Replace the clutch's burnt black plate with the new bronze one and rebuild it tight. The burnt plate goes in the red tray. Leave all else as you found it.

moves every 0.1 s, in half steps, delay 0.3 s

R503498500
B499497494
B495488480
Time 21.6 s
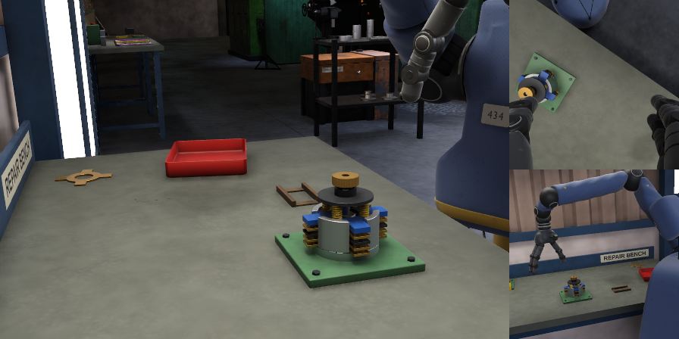C515 R565524418501600500568500427152t500408677i515590678m485590678e542428530

R502496504 B489477462
B485468448
B483463439
B483463439
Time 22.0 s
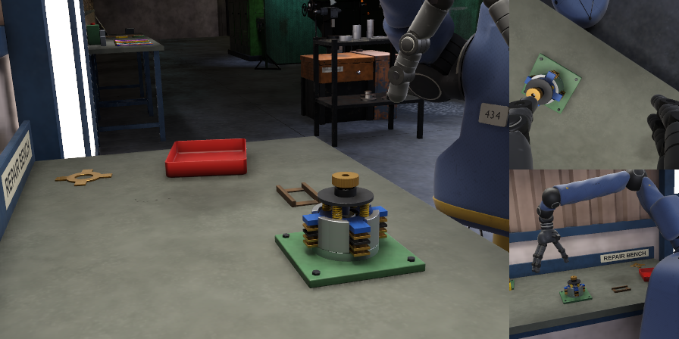C515 R559524424501600501565500424152t500408677i515590678m485590678e541428534

B485468447
B489476461
B495488480
hold
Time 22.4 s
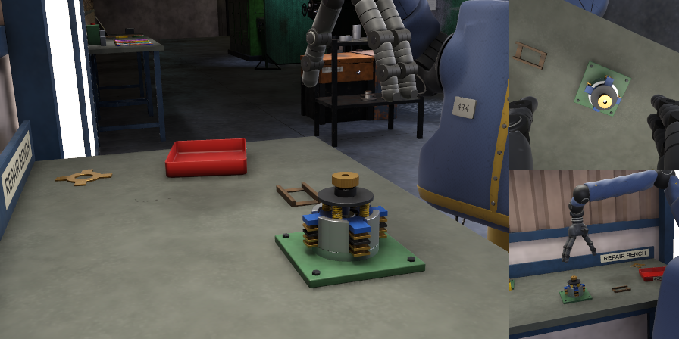C515 R531523460501600500552499414152t500408677i515590678m485590678e533428569

hold
hold
hold
hold
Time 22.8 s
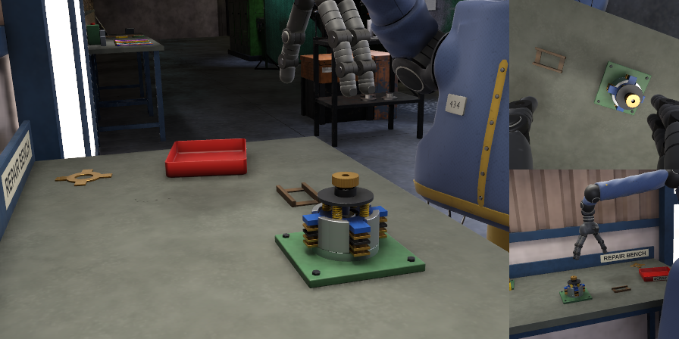C515 R525524470501600500547500412152t500408677i515590678m485590678e532428583

hold
hold
hold
hold
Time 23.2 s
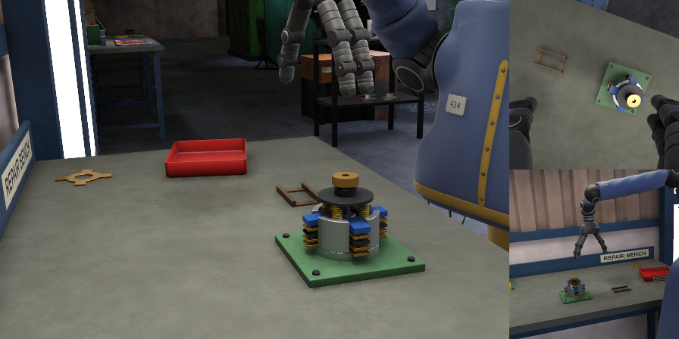C515 R525523471501600500547499412152t500408677i515590678m485590678e531428584

hold
R506498492499508502500t500507500i500494500m500494500
R508498482499516502500t500512500i500488500m500488500
R512500466499528502500t500511500i500489500m500489500e523500466
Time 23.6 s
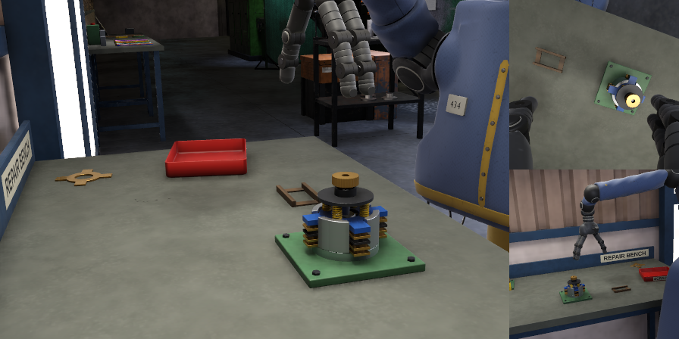C515 R525523470501600500547500412152t500408677i515590678m485590678e531428584

R513502451499542502500t500509499i500490499m500490499e528504453
R520508437500556500500t500507500i500489500m500489500e523518434
R520518426500568500500t500506500i500489500m500489500e520528424
R518536425500568500500t500506500i500488500m500488500e512538423
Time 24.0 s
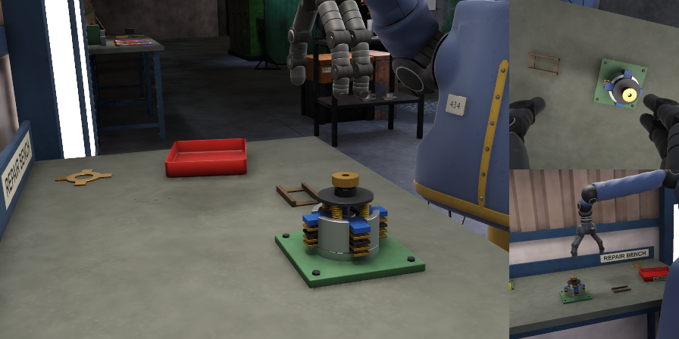C515 R526524464500600500529500404133t500421677i515577678m485577678e535428578

R519550432499562502500t500507500i500489500m500489500e495550429
R515560454497544501500t500507500i500489500m500489500e476552449
R509560473497524501500t500508500i500488500m500488500
R503546493t500508500i500488500m500488500
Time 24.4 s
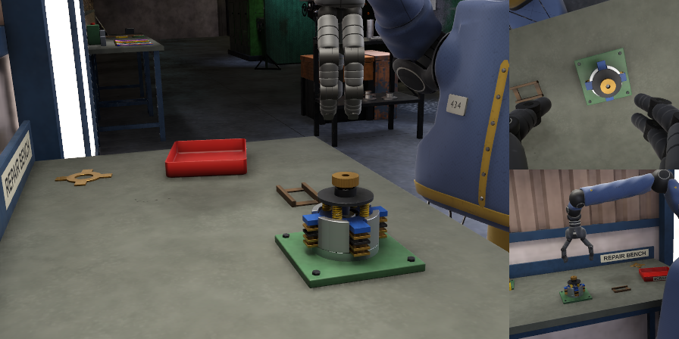C515 R530531449500600501482501402111t500430677i515562678m485562678e538436562

R504528500t500509500i500488500m500488500
R504512502t500509500i500488500m500488500
R502504501500500500500t500509500i500488500m500488500
R502498501t500509500i500489500m500489500
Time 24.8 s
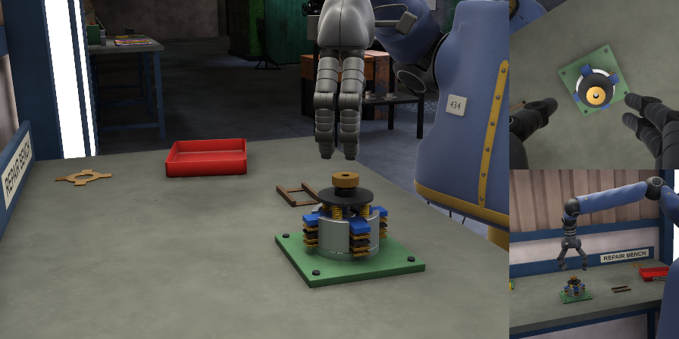C515 R531541446500600500471500404087t500439677i515549678m485549678e533442558

Rt500511500i500495500m500495500
Rt500511500i500496500m500496500
R502498501t500512500
Rt500502499i500496499m500496499
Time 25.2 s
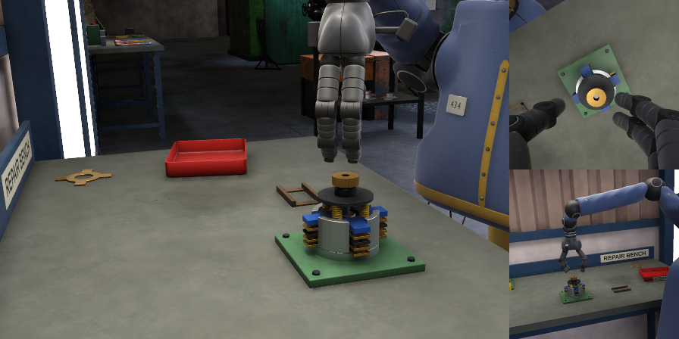C515 R531542446500600500471500404063t500451677i515536678m485536678e533442558

R504496502t500511498i500490498m500490498
Rt500503500i500498500m500498500
Rt500511498i500494499m500494499
Rt500500501i500505501m500505501
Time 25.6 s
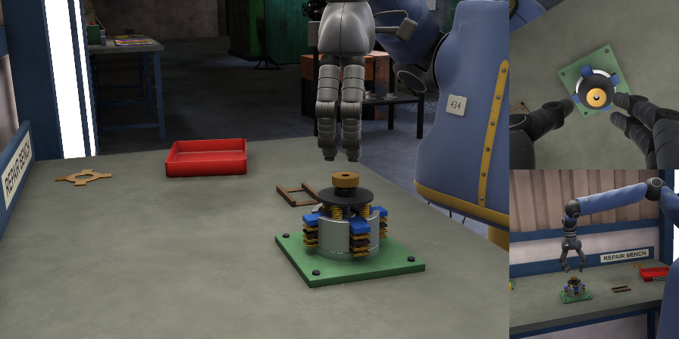C515 R531542446500600500471500404049t500461676i515532678m485532678e533442558

hold
R503498499500508500500
R501500498500520500500
R502506496500538500500e497508492
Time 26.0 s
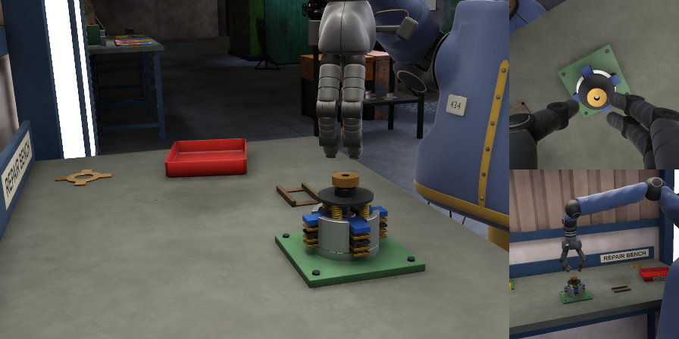C515 R531542446500600500471500404043t500466676i515532678m485532678e533442559

R500518494500556500500e497510492
R502532494500556500500e485522489
R502546496500540500500
R501546498499520502500
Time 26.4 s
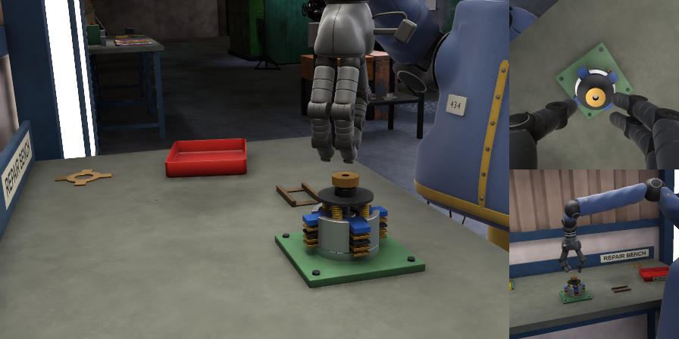C515 R531543445500600500447500415046t500465677i515534678m485534678e532443557

R502536501
R502520501
R504506502498500499500
hold
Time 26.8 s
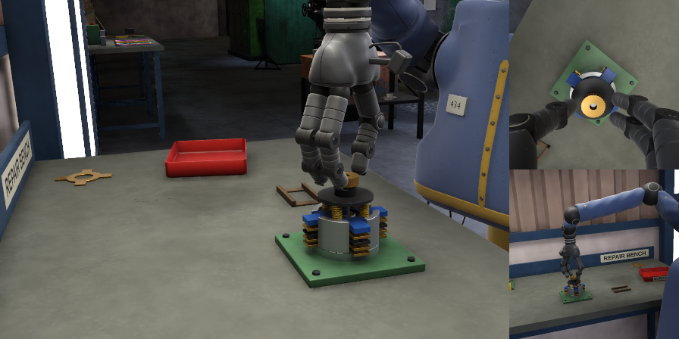C515 R530553444500600500432500427047t500465677i515534678m485534678e527449556

R502498501500500500500
hold
Rt500509500i500491500m500492500
R504500500500498500500t500513500i500488500m500488500
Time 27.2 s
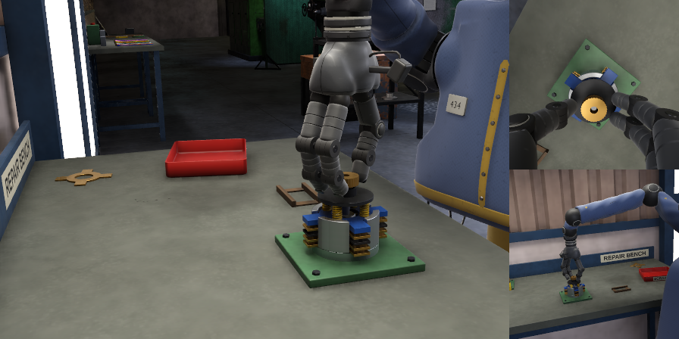C515 R531554445500600499432500427047t500465677i515534678m485534678e526450556

Rt500513500i500488500m500488500
R502500501500498500500t500502500
R501498498500498500500t500508496i500497498m500497498
R501500498500498500500t500519492i500490495m500489495
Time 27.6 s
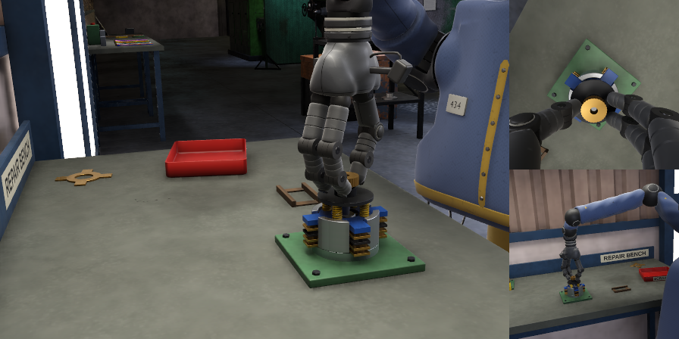C515 R531554445500600500433500426031t500472677i515525678m485526678e526450556

R503500499500496500500t500529487i500483492m500482492
hold
R501496498499492502500t500529488i500483494m500481493
R501496498499484502500t500529488
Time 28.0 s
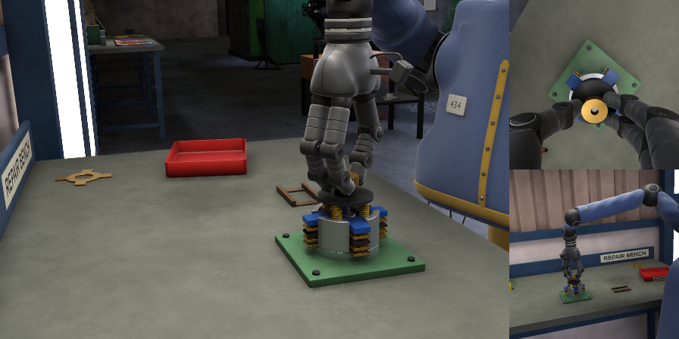C515 R531554445500600500434500425026t500474676i515521677m485523677e526450556

R501496498500472500500e512490498
R501496498500460500500i500482494m500481493
R501496498500448500500
R503496497500436500500
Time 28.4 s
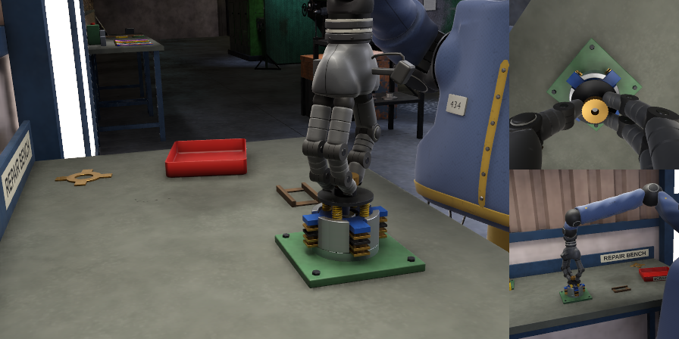C515 R531554445500600500443500418024t500475676i515521677m485522677e527449556

R505496498500424500500i500479492m500484494e530476500
R505496498500412500500
R505496498499426502500
R505496498499460502500
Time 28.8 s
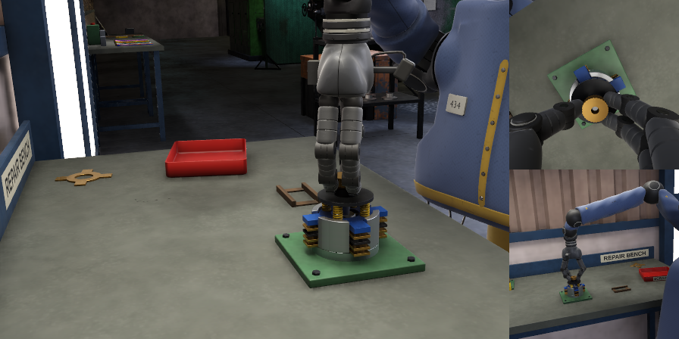C515 R531554445500600500475500403024t500475676i515522677m485520677e530446557

hold
hold
R505496498500472500500t500526489i500481493m500484494
R505496498502442501500t500524490i500483494m500486495e528482494
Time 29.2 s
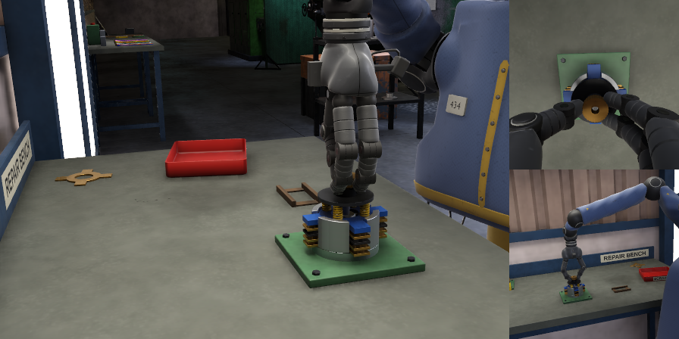C515 R530554445500600500516500401024t500476676i515522677m485521677e535442557

R505496498502412501500t500522491i500484494m500488495
R505496498502394501500t500520492i500486495m500489496e549470496
R504496500500382500500t500519493m500490497
R506496500500380500500i500487496e554470496
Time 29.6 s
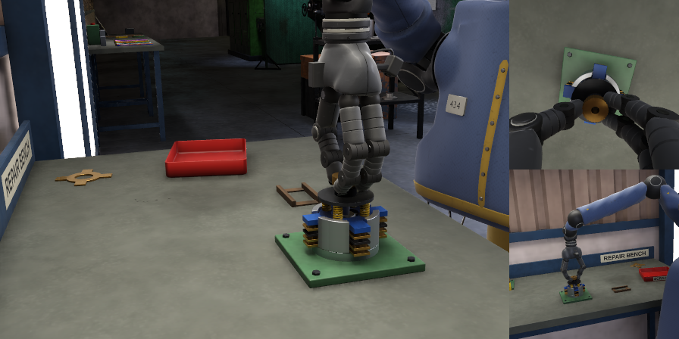C515 R530554445500600500542500409024t500475676i515522677m485521677e537440557

R506496500500390500500m500491497
R506496500499404502500t500518494i500488496
R506496502499414502500e519494495
R506496502502416501500e502502496
